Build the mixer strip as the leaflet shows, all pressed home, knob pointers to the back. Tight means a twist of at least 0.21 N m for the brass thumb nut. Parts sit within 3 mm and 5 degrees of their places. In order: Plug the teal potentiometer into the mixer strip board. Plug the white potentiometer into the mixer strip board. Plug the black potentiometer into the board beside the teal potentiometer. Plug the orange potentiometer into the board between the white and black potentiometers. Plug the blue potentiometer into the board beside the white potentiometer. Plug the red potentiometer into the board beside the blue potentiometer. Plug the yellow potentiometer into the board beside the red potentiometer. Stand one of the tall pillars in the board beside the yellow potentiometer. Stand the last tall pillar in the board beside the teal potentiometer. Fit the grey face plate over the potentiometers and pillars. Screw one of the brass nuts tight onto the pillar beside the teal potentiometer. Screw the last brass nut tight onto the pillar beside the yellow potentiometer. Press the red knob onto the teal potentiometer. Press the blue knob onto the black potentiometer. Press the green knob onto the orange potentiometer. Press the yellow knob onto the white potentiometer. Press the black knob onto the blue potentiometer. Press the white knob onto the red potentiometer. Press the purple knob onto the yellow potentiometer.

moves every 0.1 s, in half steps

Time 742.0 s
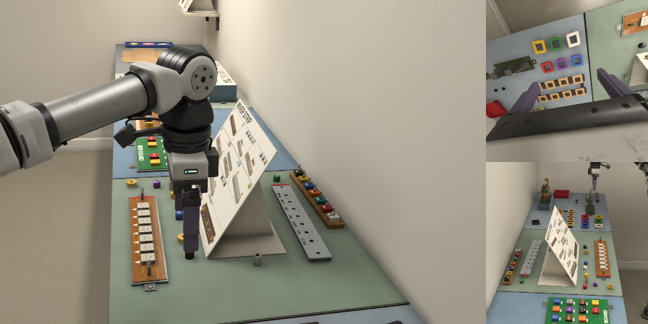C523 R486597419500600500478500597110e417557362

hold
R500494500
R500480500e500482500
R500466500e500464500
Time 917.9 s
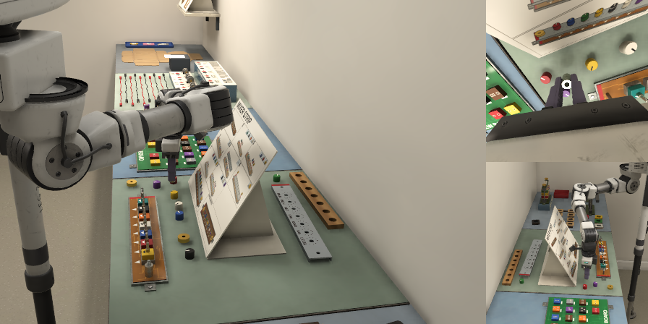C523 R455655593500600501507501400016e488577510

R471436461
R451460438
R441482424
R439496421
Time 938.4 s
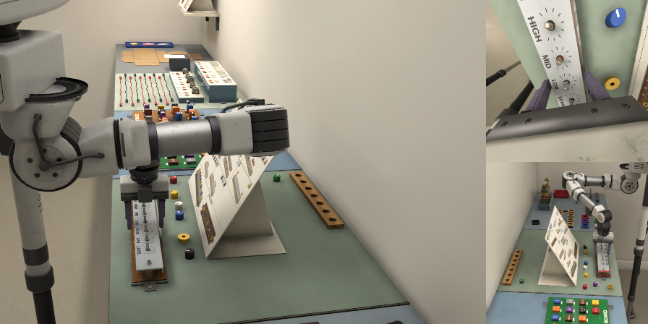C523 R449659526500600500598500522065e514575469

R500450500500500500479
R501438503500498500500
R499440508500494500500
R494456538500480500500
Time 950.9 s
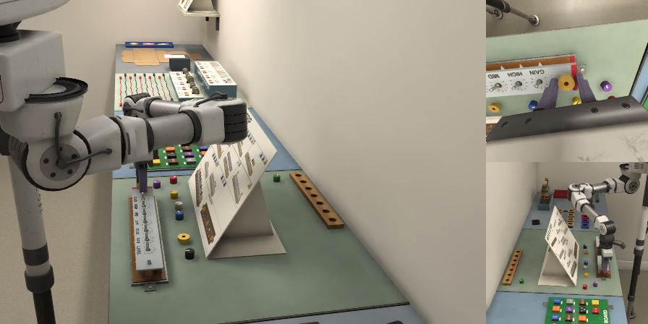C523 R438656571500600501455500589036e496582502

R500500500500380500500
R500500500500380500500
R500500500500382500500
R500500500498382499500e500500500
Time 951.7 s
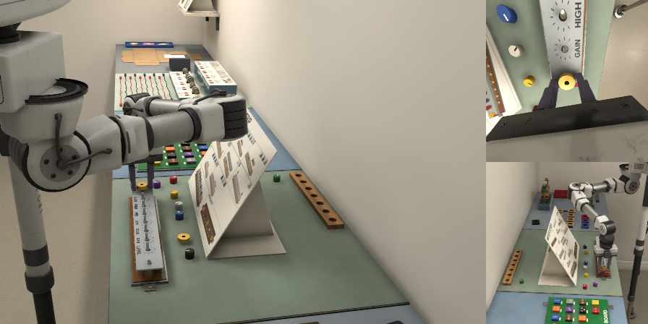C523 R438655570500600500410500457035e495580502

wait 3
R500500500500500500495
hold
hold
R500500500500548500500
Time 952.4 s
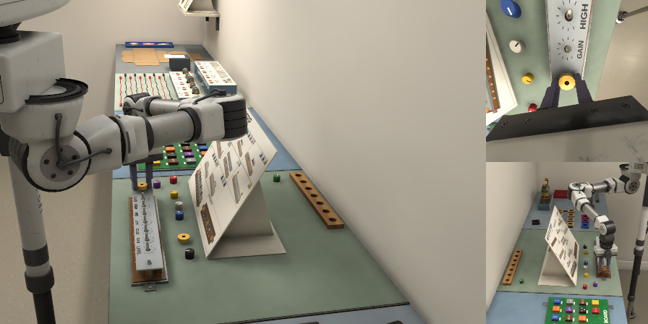C523 R438655570500600500412500453029e495580502

R500500500500594500500
R500500500500612500500
R500500500500612500500
R498500499500614500500e501512498
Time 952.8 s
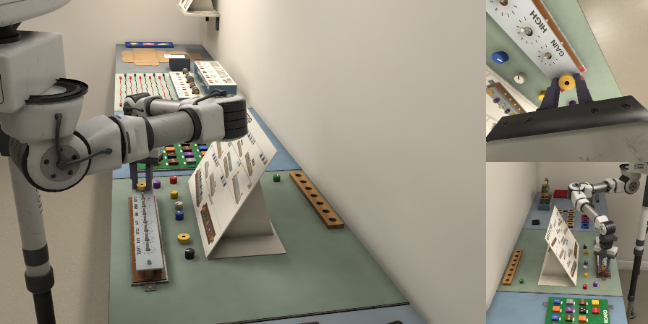C523 R438656571500600500404500526029e495581502

R498500499500614500500
R498500499500614500500
R498500499500612500500
R497500501500612500500
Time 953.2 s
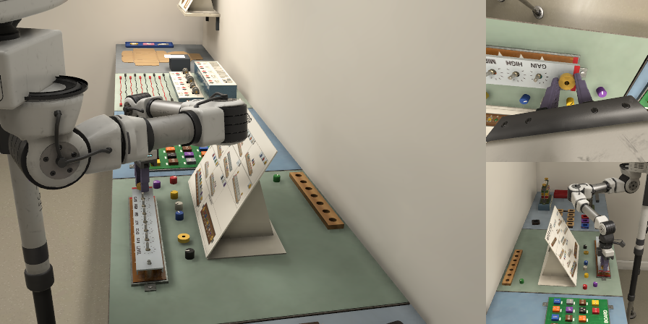C523 R438656570500600500456500590029e496583501

R497500501500614500500
R497500501500614500500
R497500501500614500500
R497500501500614500500
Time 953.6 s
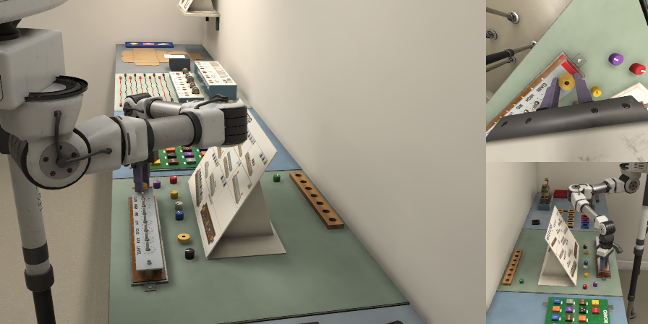C523 R438656570500600500538500592029e496583501

R497500501500612500500
R497500503500612500500
R497500503500614500500
R497500503500614500500
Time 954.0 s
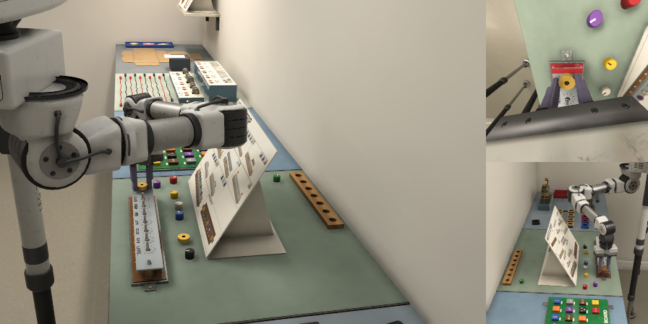C523 R438656570500600500594500533029e496584501

R499500504503612499500
R499500504503612499500e501514498
R499500504500614500500
R499500504500614500500
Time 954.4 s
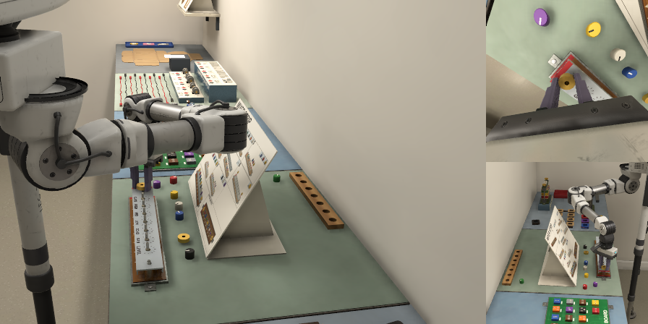C523 R438656570500600500588500452029e496587501

R499500504501614498500
R499500504501614498500
R499500502500614500500
R499500502500614500500
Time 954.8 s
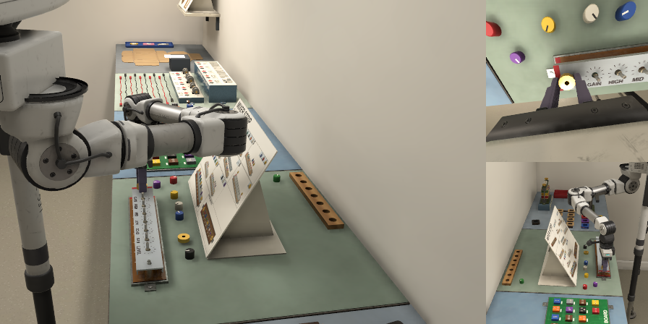C523 R438656570500600500522500402029e496589501

R499500502500608500510
R499500502500584500507
R499500502500554500500
R499500502500510500500
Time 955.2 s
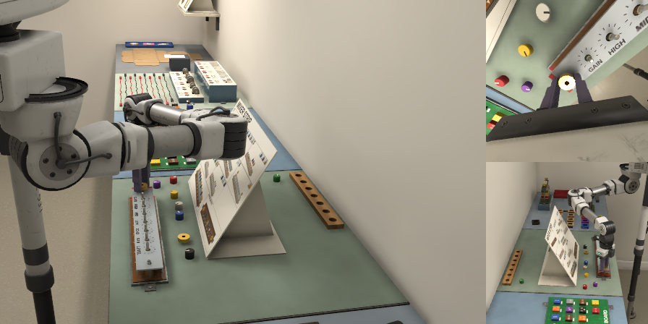C523 R438656570500600500461500408029e496590501

R499500502500468500500
R500500500500426500500e500500500
R500500500500396500500
R500500500500384500500
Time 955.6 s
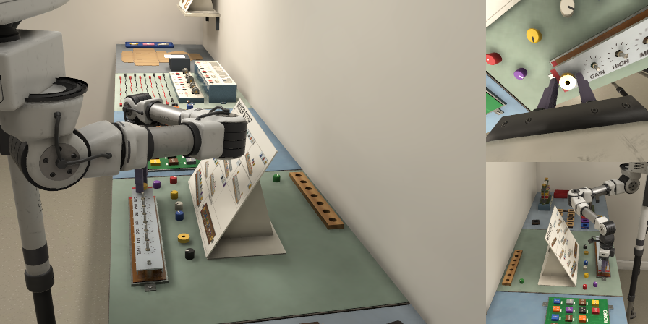C523 R438656571500600500507500400036e496590501

R500500500500382500500
R500500500502380501500
R500500500502380501500
R501500498500382500500
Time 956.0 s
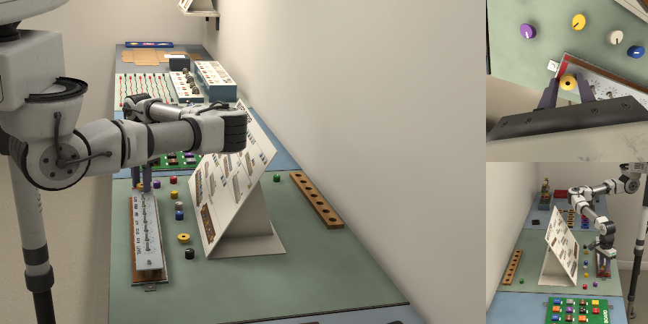C523 R438656571500600501582500442036e496587501

R500500500500382500500
R500500500500382500500
R500500500500382500500
R500500500500382500500e500498500
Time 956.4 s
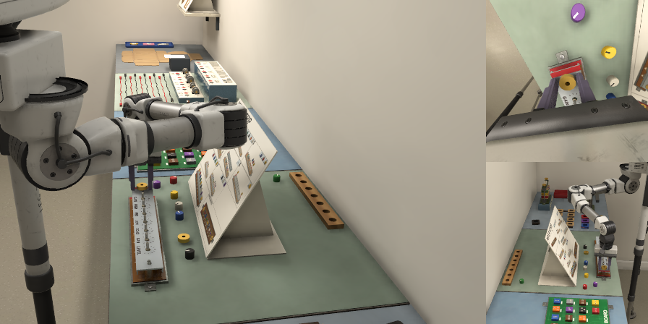C523 R438656570500600500596500526036e496584501

R500500500500380500500
R500500500500380500500
R500500500500382500500
R500500500500382500500
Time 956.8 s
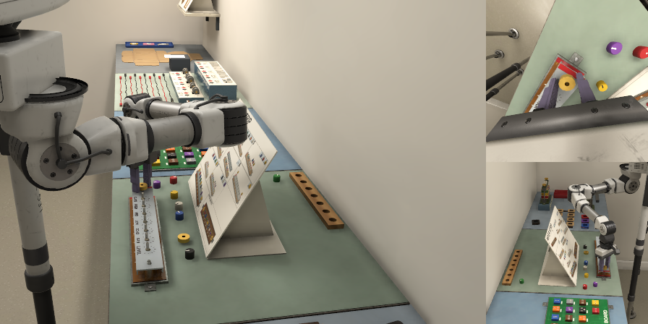C523 R438656571500600501541499591036e496583502

R500500500499382502500
R500500500497382501500
R502500501500382500500
R500500500500380500500
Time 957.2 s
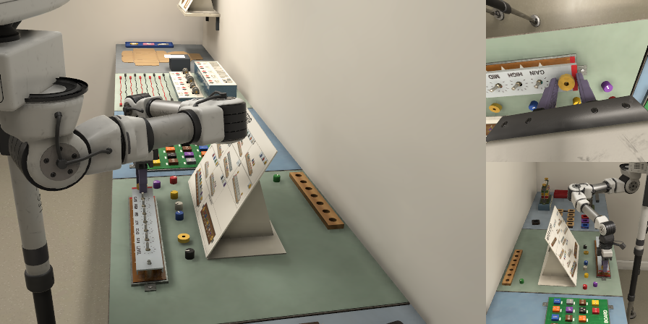C523 R438656571500600500456500590036e495582502

R500500500500380500500e500500500
R500500500500382500500
R500500500500382500500
R500498500500382500500
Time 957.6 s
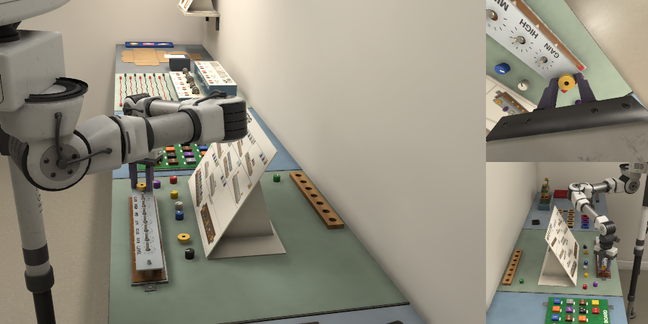C523 R438656571500600500402500522036e495581502

R500500500499386502489
R500500500499410502500
R500500500500440500500
R500500500500470500500
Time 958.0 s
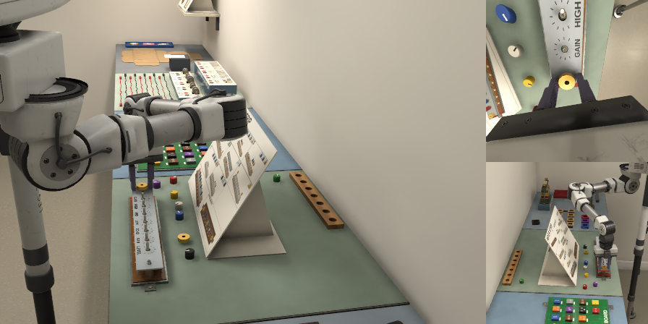C523 R438656571500600500410500457036e495580502

hold
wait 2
R500500500500500500496
hold
hold
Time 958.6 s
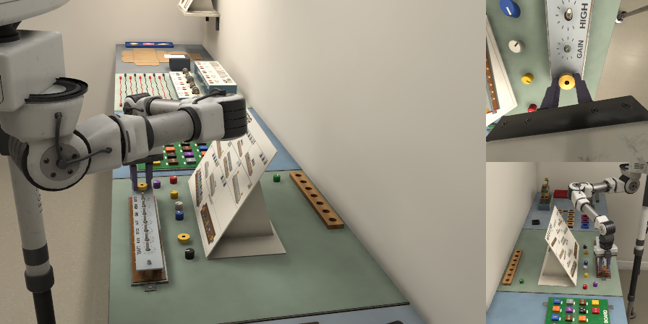C523 R438656571500600500412500453028e495580502

R500502500500548500500
R500502500500594500500
R500502500500612500500e500506500
R500502500500612500500
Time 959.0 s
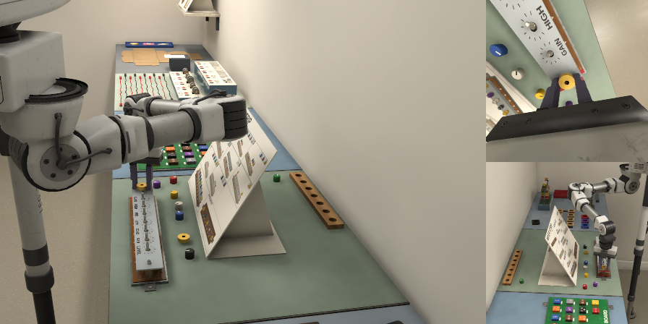C523 R438656571500600500401500517028e495581502

R498502499500612500500
R498502499500614500500e501510498
R498502499500614500500
R498500499500614500500
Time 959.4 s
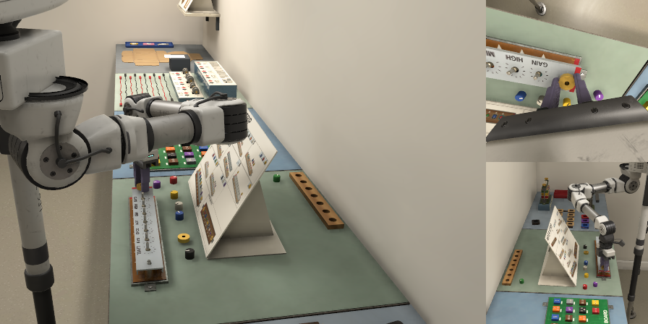C523 R438656570500600500447500585027e496582502

R499500502500614500500
R499500502500608500500
R499500502500582500500
R499500502500554500500
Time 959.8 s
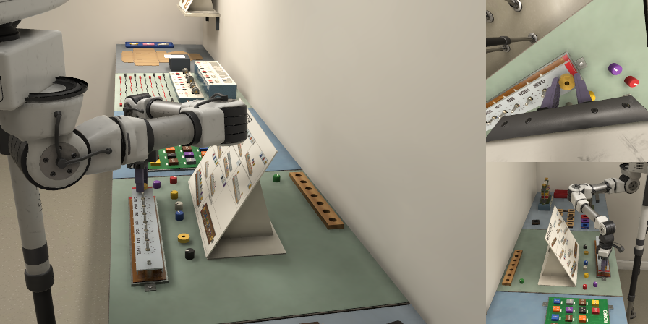C523 R438656570500600500513500599027e496583501

R499500502500540500500
R499500502500538500500
R499500502500538500500
R499500502500542500500
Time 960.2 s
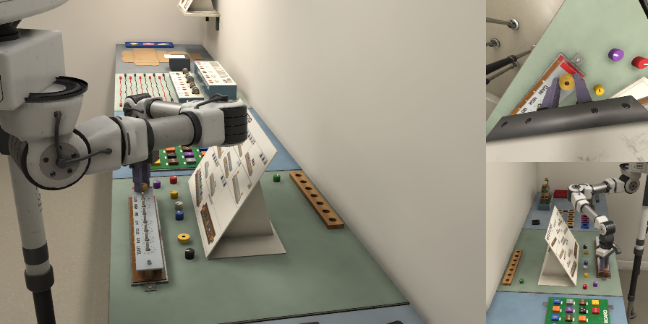C523 R438656570500600500541500591027e496583501

R499500502500568500500
R499500502500596500500
R499500502500610500500e501514498
R499500502500614500500
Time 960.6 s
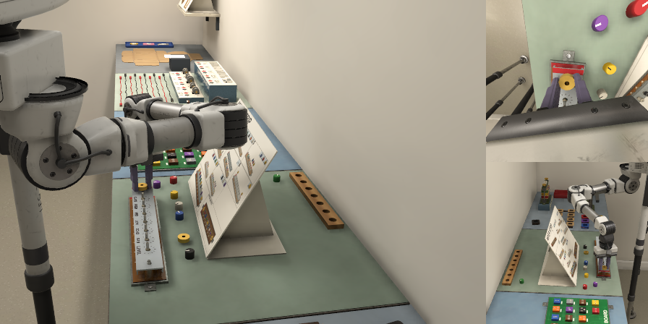C523 R438656570500600500590500543027e496585501

R499500502500614500500
R499500502500614500500
R499500502500614500500
R499500502500612500500
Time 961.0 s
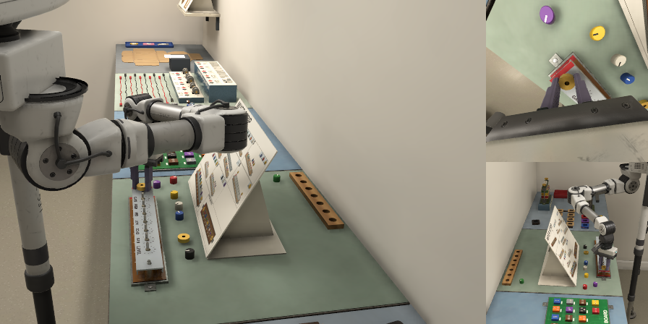C523 R438656570500600500592501461027e496586501

R499500502498612499500
R499500502498614499500
R499500502501614498500
R499500502501614498500
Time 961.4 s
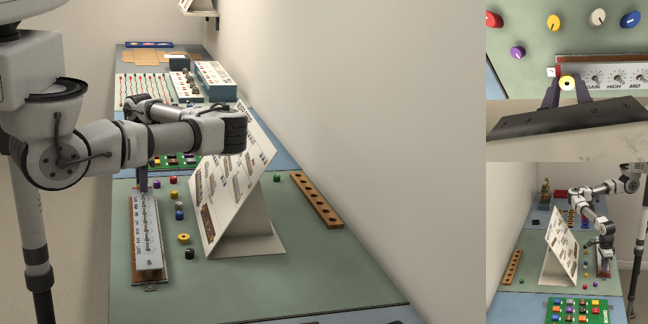C523 R438656570500600500532500405027e496588501

R499500502500614500500e498518499
R499500502500608500510
R499500502500586500509
R499500502500554500500
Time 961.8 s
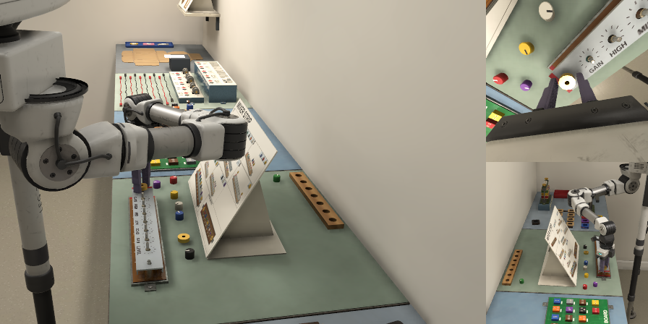C523 R438656570500600500463500407037e496591501

R499500502500510500500
R500500500500468500500
R500500500500426500500
R500500500500396500500
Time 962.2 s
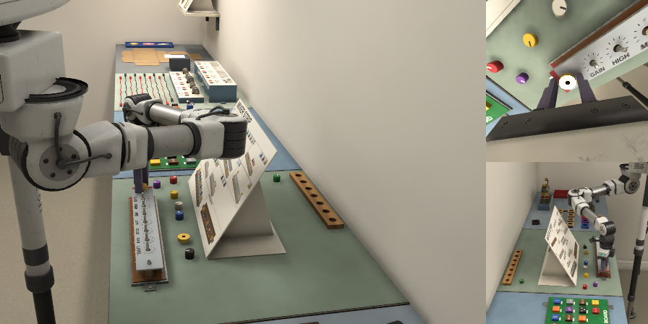C523 R438656571500600500496500400036e496590501

R500500500500384500500
R500500500500382500500
R500500500499380502500
R500500500499380502500
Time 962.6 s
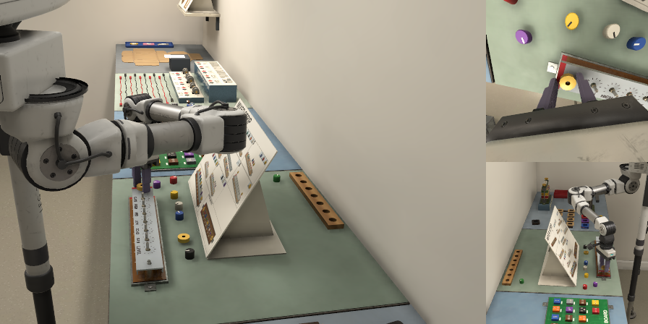C523 R438656571500600500575500434036e496587501

R500500500500382500500
R500500500500382500500
R500500500500382500500e500498500
R500500500502382501500
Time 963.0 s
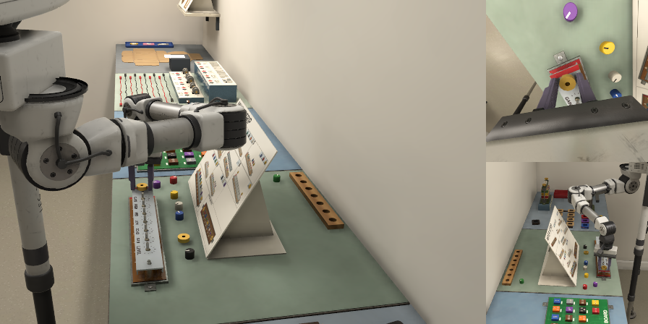C523 R438656571500600500599500515036e495585502

R500500500499380502500
R500500500500380500500
R500500500500382500500
R501500498500382500500
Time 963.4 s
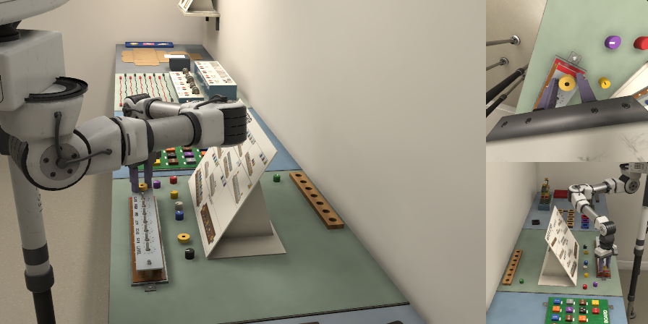C523 R438656571500600500551500586036e495584502

R500500500499382502500
R500500500499382502500
R500500500500382500500
R500500500500380500500
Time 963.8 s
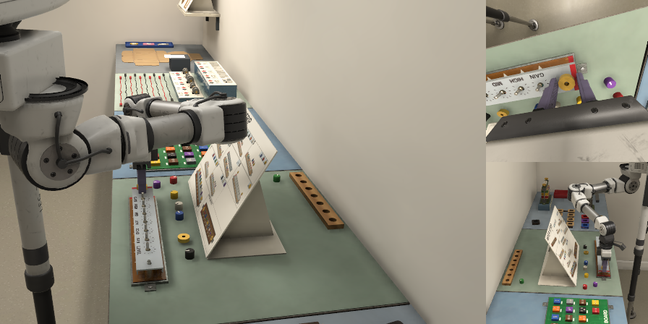C523 R438656570500600500466500594036e495582502

R500500500500380500500
R500500500500382500500e500500500
R500500500500382500500
R500500500499382502500
